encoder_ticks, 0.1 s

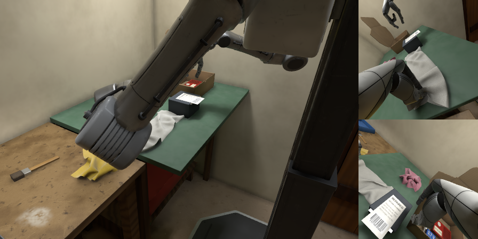R joints -10 35 -22 135 12 -76 28, 434 -282 973, -1 0 -100, 99 16 -1, 17, tips 15 28 134, 17 74 136, 7 47 80, -11 43 71. L joints 22 38 -56 103 61 -51 -37, 470 98 831, 0 -3 -100, -8 100 -3, 0, tips 16 -38 134, 18 -53 135, 7 -48 68, -11 -46 60. Torso joints 914. Base. Camera -27 700 1350, 41 -77 -50, -88 -48 3
1936,2447,1799,3586,2188,1186,2367,17,15,28,134,17,74,136,7,47,80,-11,43,71,2302,2478,1412,3223,2744,1472,1630,0,16,-38,134,18,-53,135,7,-48,68,-11,-46,60,914,0,0,2048

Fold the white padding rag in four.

1936,2447,1799,3585,2188,1186,2367,17,15,28,134,17,74,136,7,47,80,-11,43,71,2304,2484,1415,3240,2742,1464,1643,0,20,-68,122,24,-26,120,7,-48,68,-11,-46,60,914,0,0,2048
